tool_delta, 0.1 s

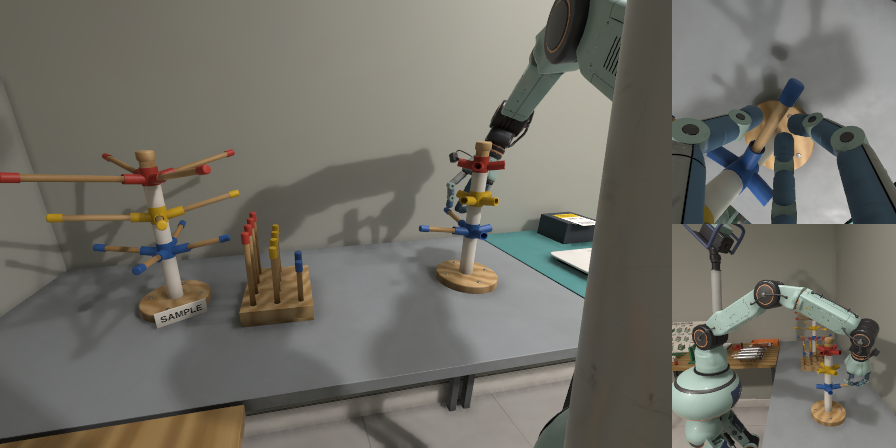R 339 232 806, -41 91 -2, 90 41 15, 18, tips 0 -29 147, 10 6 148, -9 5 147. Base. Camera 401, -1 33 95, 100 2 0

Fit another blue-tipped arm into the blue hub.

R509490482500502492499t500501499i500500500m500500500 B500500500
